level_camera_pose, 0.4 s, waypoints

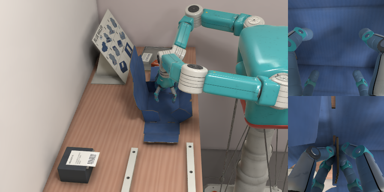R 35 997 1481, -42 91 3, -70 -30 -65, 0, tips 0 -7 122, 9 0 122, 0 7 122, -9 0 123. L 65 954 1349, 0 99 11, 61 9 -78, 92, tips 0 53 123, 52 0 123, 0 -52 123, -52 0 123. Base. Camera 1928, -2 58 82, 100 4 0
R509749620458591503430470435000t500500500i500500500m500500500r500500500 L516739587500599511561509422092t500500500i500500500m500500500r500500500 B500500500

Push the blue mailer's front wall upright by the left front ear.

R509751620459591503430471435000t500510494i485500490m500484490r517500490 L519735585500598521557517420092
